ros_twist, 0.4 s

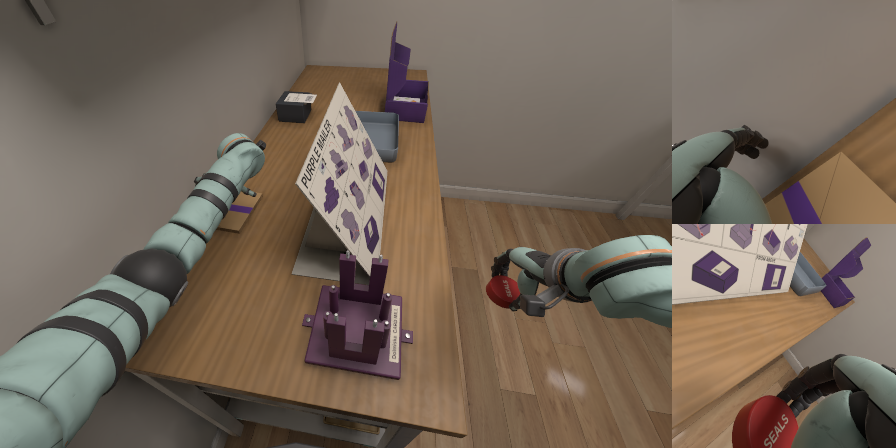R 427 -223 966, 0 0 -100, 99 17 0, 46, tips 13 10 105, 18 68 105, 3 68 105. L 671 382 906, 28 3 -96, -7 -100 -5, 81, tips 12 31 89, 18 -110 90, 3 -111 90. Base. Head 9 40. Camera 131 12 1394, 68 11 -72, 15 -99 -2

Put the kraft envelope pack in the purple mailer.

right_twist: {linear: {x: 0.000, y: 0.000, z: 0.000}, angular: {x: 0.00, y: 0.00, z: 0.00}}
right_gripper: {position: 0.031}
right_thumb: {thumb_x: 0.000, thumb_y: 0.000, thumb_z: 0.000}
right_index: {index_x: 0.000, index_y: 0.000, index_z: 0.000}
right_middle: {middle_x: 0.000, middle_y: 0.000, middle_z: 0.000}
left_twist: {linear: {x: -0.005, y: 0.010, z: -0.035}, angular: {x: 0.00, y: 0.00, z: -0.01}}
left_gripper: {position: 0.081}
left_thumb: {thumb_x: 0.000, thumb_y: -0.007, thumb_z: 0.009}
left_index: {index_x: -0.001, index_y: 0.008, index_z: 0.004}
left_middle: {middle_x: 0.000, middle_y: 0.005, middle_z: 0.004}
cmd_vel: {linear: {x: 0.000, y: 0.000}, angular: {z: 0.000}}
head: {pan: 0.00, tilt: 0.00}
